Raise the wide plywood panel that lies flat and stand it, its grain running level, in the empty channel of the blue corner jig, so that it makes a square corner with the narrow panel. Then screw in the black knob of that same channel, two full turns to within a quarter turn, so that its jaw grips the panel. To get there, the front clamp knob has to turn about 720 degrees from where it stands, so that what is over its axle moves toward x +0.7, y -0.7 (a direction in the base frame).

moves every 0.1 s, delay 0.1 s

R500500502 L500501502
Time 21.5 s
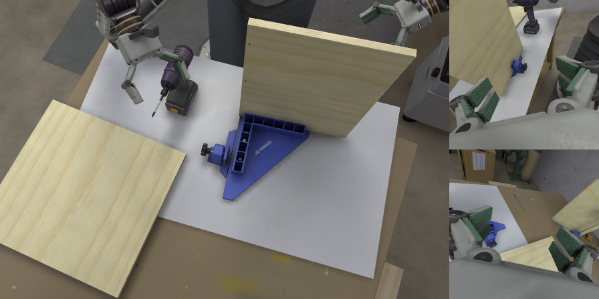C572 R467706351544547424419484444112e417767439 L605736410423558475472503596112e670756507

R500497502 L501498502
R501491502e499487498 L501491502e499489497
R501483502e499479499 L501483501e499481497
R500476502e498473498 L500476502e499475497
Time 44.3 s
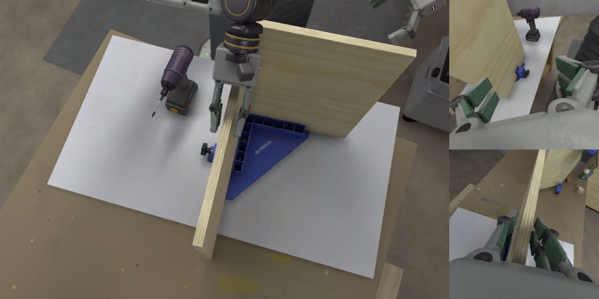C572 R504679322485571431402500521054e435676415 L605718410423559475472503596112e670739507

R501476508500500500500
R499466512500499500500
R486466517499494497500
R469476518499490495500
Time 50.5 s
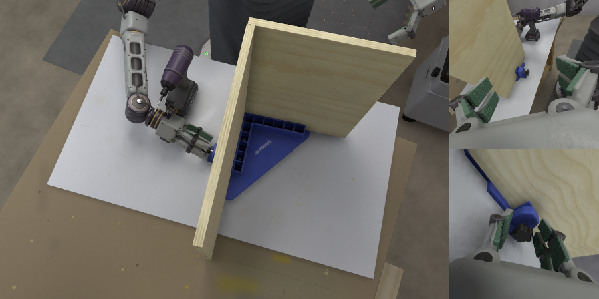C572 R486789348587524458484431429047e427777472 L605718410423559475472503596112e670739507

R500499499516500497460
R499498497529500493500
R499498496538500491500
R499498495542499491500
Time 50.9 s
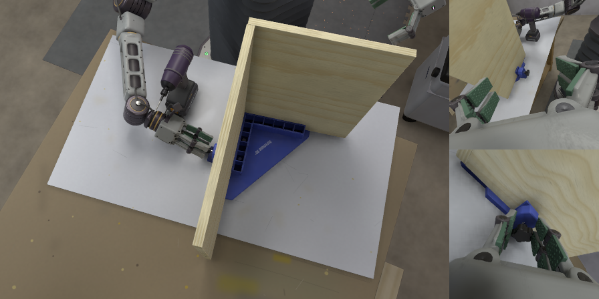C572 R486788347589529465480456412040e421770465 L605718410423559475472503596112e670739507

R499499494545499490500
R499500494545499490500
R499502494545499490500
R498503494545499490500
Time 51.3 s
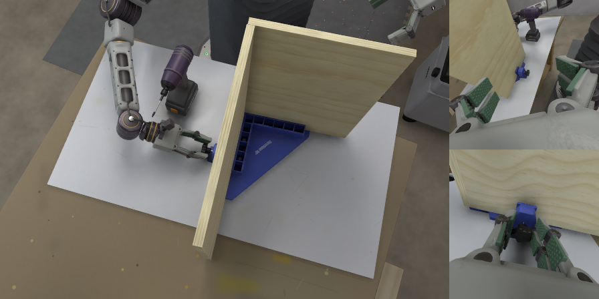C572 R485788344594531486478524405039e418760449 L605718410423559475472503596112e670739507

R498503495541499491500
R498503496534499492500
R499502498522499495500
R499501499510499497511
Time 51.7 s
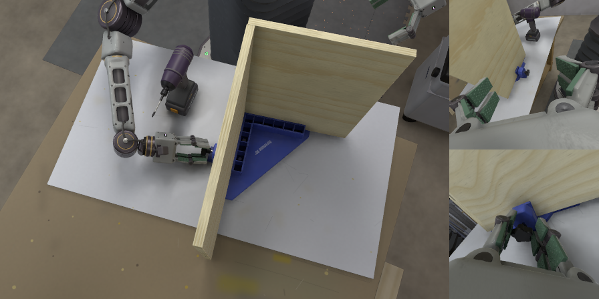C572 R485789342598522503485575435039e421756439 L605718409423559475472503596112e670739507

hold
R499500501497499500500
R501499503485499503500
R502498505471500507500
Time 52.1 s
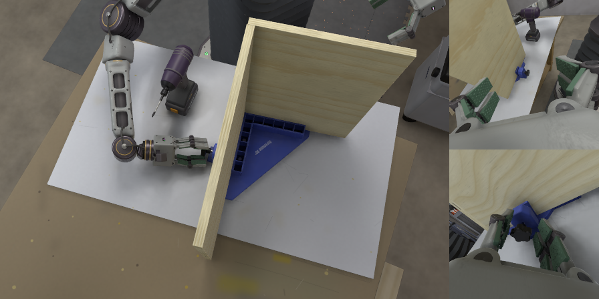C572 R485789341598522503486574434051e421756439 L605718409423559475472503596112e670739507

R502497508462500509500
R502497509457500510500
R502498508455500510500
R502499507455500510500
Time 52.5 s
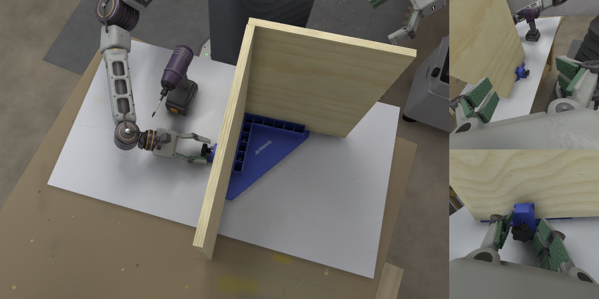C572 R485788344594532487479522405051e417760453 L605718410423558475472503596112e670739507

R502501507456500510500
R502502508456500510500
R502503507460500509500
R501503506465500508500
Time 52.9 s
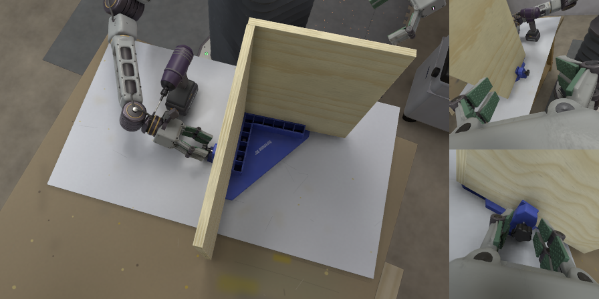C572 R486788346589529465481456412051e422771468 L605718409423559475472503596112e670739507

R501502504476500506500
R501501502489500502460
R501500501497499500460
R500500501502499500460
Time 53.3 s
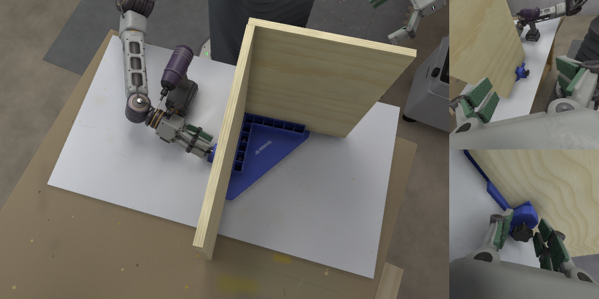C572 R486789347587523457484431429045e426776472 L605718410423559475472503596112e670739507

R500499500513500497490
R500498498527500494490
R499498497537500492490
R499498495542499491500
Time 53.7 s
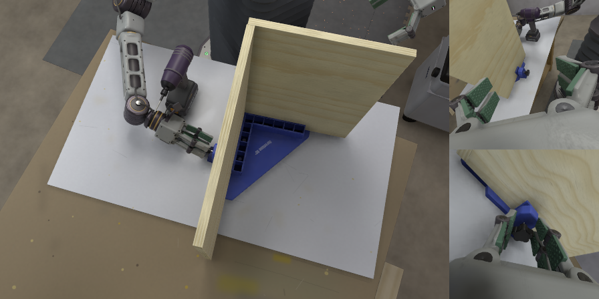C572 R486788347589528465480454414040e420769465 L605718410423559475472503596112e670739507

R499499495544499490500
R499500494544499490500
R499502494545499490500
R499503494545498490500
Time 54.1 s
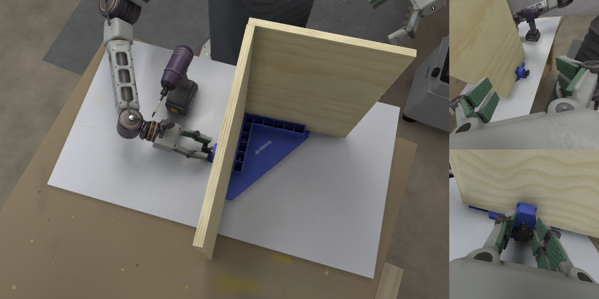C572 R485788344594531485478520404040e417759450 L605718410423559475472503596112e670739507

R498503495542498491500
R499503496537498492500
R499503498525499494500
R499502499512499497511
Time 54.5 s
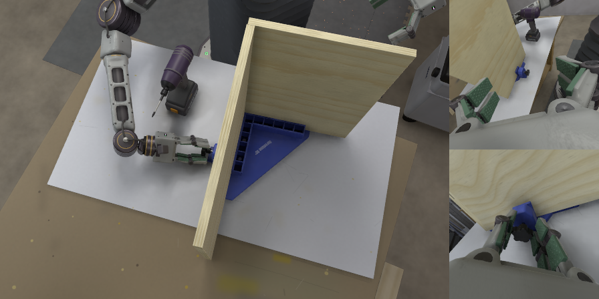C572 R485789342597522502485573433040e421755439 L605718409423559475471503596112e670739507

hold
R500500501499499500500
hold
hold
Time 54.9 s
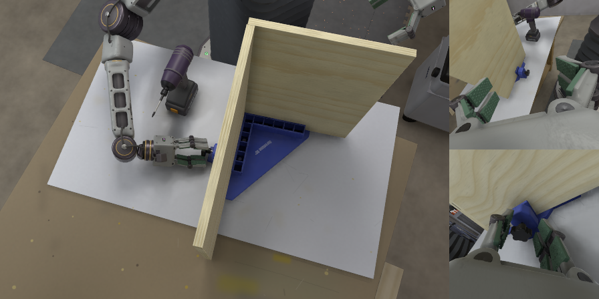C572 R485789341598521504486576437051e422755437 L605718409423559475472503596112e670739507

hold
hold
R501499504484500503500
R502497506468500507500
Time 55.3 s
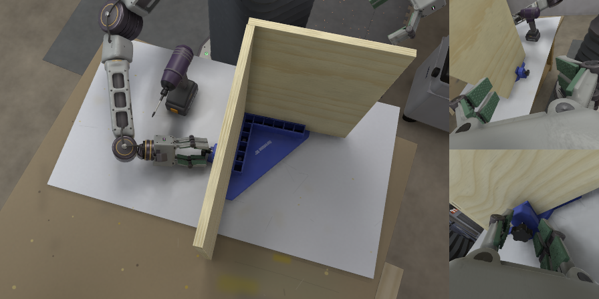C572 R485789341598522503486574435051e421755439 L605718410423559475472503596112e670739507

R502496508460500509500
R502497508457500510500
R502499507456500510500
R502499507455500510500
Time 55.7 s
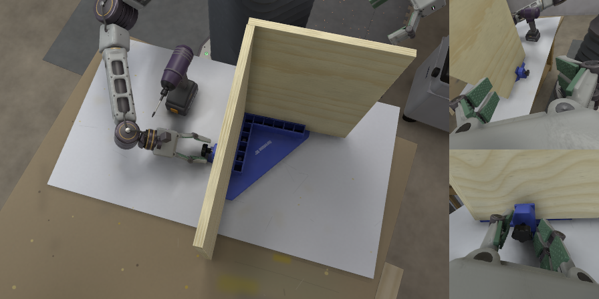C572 R486788344594532486479521404051e416759453 L605718410423558475472503596112e670739507

R502501507455500510500
R501502507457500510500
R501502506460500509500
R501502505467500507500
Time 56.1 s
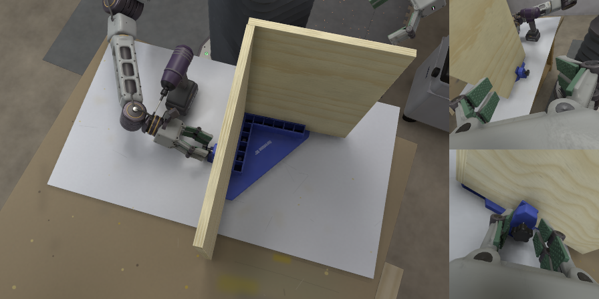C572 R486788347589528463482448416051e421770467 L605718410423559475472503596112e670739507

R501502503479500505500
R501501502491500502460
R501501501498499500460
R501500501503500499460
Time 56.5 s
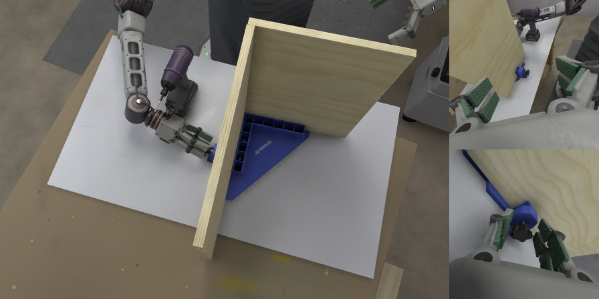C572 R486789347588524458484432428045e425775471 L605718410423559475472503596112e670739507

R500499500516500497460
R500498498530500493500
R500498497538499491500
R499498496542499490500
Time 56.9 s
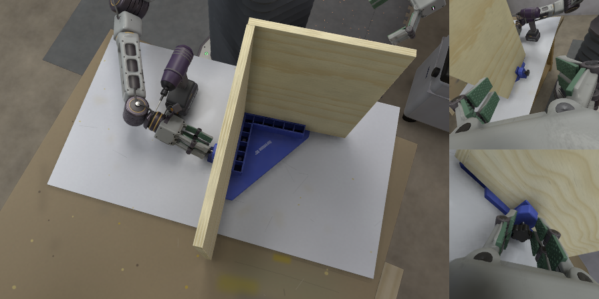C572 R486788346590530468479465409039e419767464 L605718409423559475472503596112e670739507

R499499496544499490500
R499500496544499490500
R499501496545498490500
R499502496544498490500
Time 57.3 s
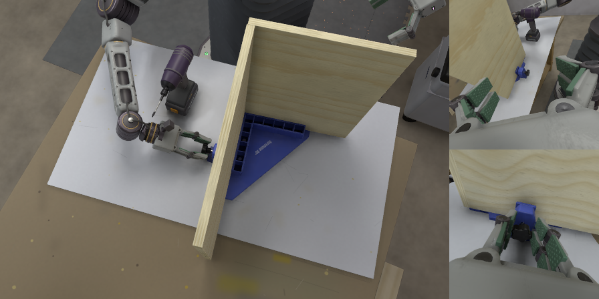C572 R485788343594531487478526406039e417757448 L605718409423559475472503596112e670739507

R499502497540498491500
R500501498534498492500
R500500500522499494500
R500499501509499497512
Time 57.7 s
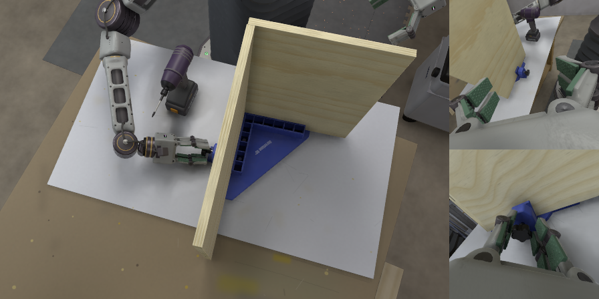C572 R485789342597522503485575435039e421754438 L605718409423559475472503596112e670739507

hold
R500498502497500500500
R501499503485500503500
R502499504472500506500e493503516
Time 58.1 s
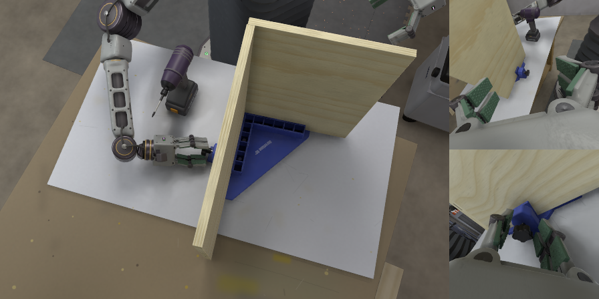C572 R485789342597522503485574435051e420754439 L605718410423559475472503596112e670739507

R502498506462500509500e491506524
R502498508456500510500
R502498508454499510500
R502499508455500510500
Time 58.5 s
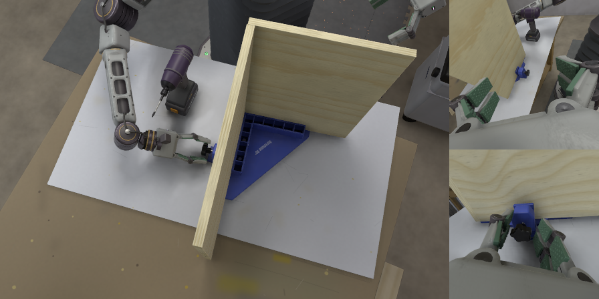C572 R486788344594532487479523405051e416759452 L605718410423558475472503596112e670739507

R502500507456500510500
R501502506457500510500
R501503506461500509500
R502503506465500508500
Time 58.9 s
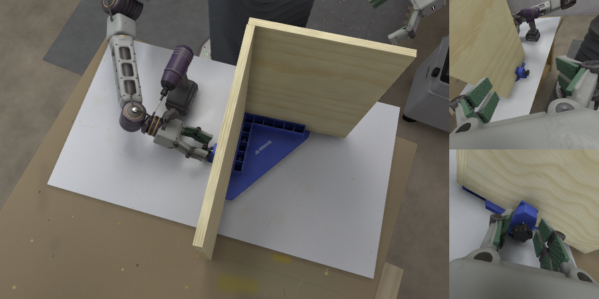C572 R486788346589530466481457412051e421770467 L605718410423559475472503596112e670739507

R502502504476500505500
R501501502489500502460
R500500501497499501460
R500500501501499500460
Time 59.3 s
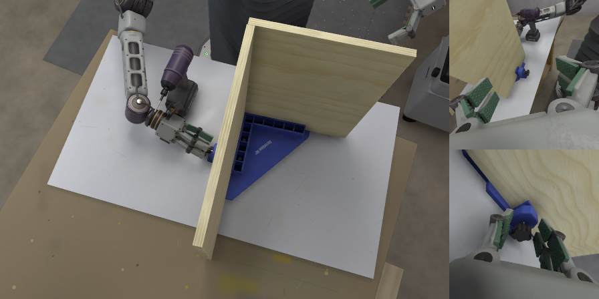C572 R486789347588524458484432428044e425774471 L605718410423559475472503596112e670739507

R500498499513500497490
R500497498527500493490
R499497496537500491490
R499497496542500491500
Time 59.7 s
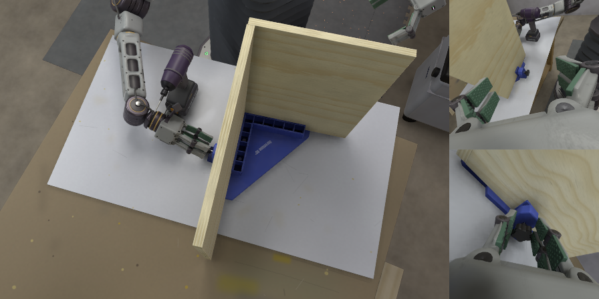C572 R486788346589529465481455413040e420768464 L605718410423559475472503596112e670739507

R499498495544500490500
R499499495545499490500
R499501495545499490500
R499501495545499490500
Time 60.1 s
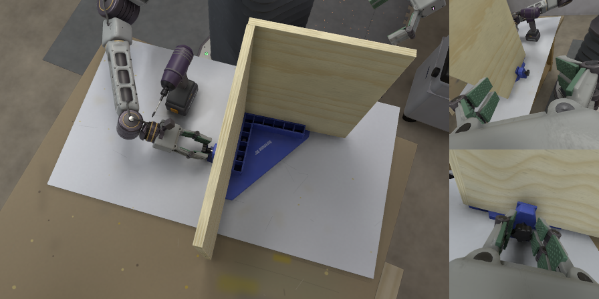C572 R485788344594531486478521405040e417758449 L605718409423559475472503596112e670739507

R499502496542499491500
R499502497537499492500
R499501499526499494500
R500500500512499497511
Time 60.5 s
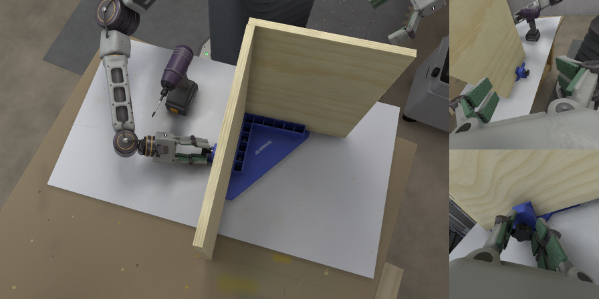C572 R485789342597522502485573433040e421755438 L605718409423559475472503596112e670739507

R500499501
hold
hold
hold
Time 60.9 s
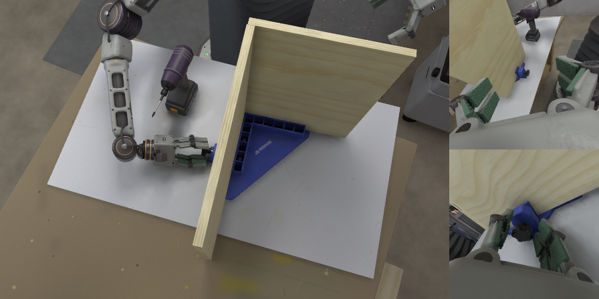C572 R485789341598521504486577438051e421755437 L605718410423559475472503596112e670739507

hold
R501498504484500504500
R501497505468500508500
R501497507459500509500
R502498508456500510500
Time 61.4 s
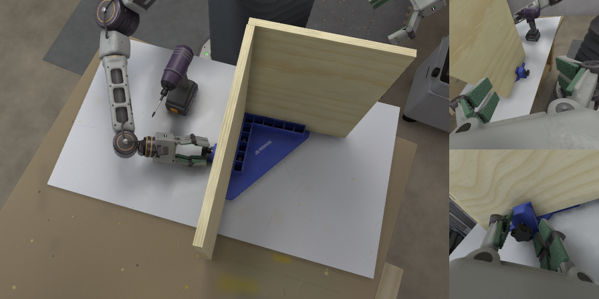C572 R485788342596528496482553417051e417755445 L605718409423559475472503596112e670739507

R502499507455500510500
R502499506455500510500
R502501506456500510500
R501502507456500510500
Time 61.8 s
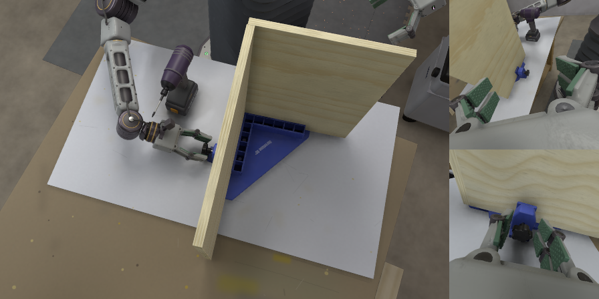C572 R486787345591532475479486403051e417763460 L605718410423559475472503596112e670739507

R501503506460500509500
R501503505466500508500
R502502504477500505500
R501500502490500502460
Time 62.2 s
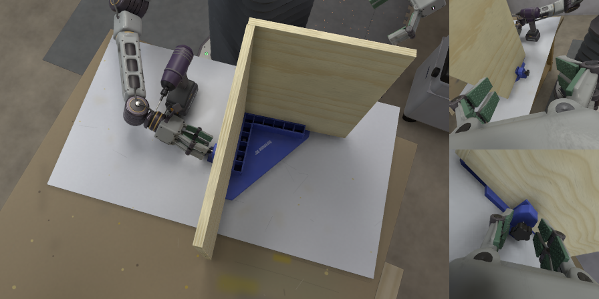C572 R486789347588525459483435426051e424774471 L605718410423559475472503596112e670739507

R501500501497500501460
R500500501502500500460
R500498499515500496460
R499496497528500493490
